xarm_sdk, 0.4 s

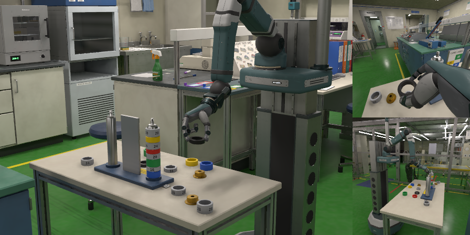R 603 95 177, 43 55 -72, 81 -58 4, 30, tips 15 16 124, 15 78 125, 7 44 65. Base. Camera 1730 1159 593, -68 -70 -22, -72 70 -1
arm.set_servo_cartesian([602.6, 94.7, 177.1, 176.7, -43.9, 56.9])
arm.set_gripper_position(266)
arm.move_thumb(14.7, 16.0, 124.3)
arm.move_index(15.4, 78.3, 125.3)
arm.move_middle(6.7, 43.6, 64.6)
base.move(0.0, 0.0, 0.0)

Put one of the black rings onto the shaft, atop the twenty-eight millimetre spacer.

arm.set_servo_cartesian([642.5, 17.3, 254.9, 176.0, -43.2, 49.9])
arm.set_gripper_position(132)
arm.move_thumb(16.1, 26.2, 122.7)
arm.move_index(16.3, 68.3, 124.3)
arm.move_middle(6.7, 44.6, 62.8)
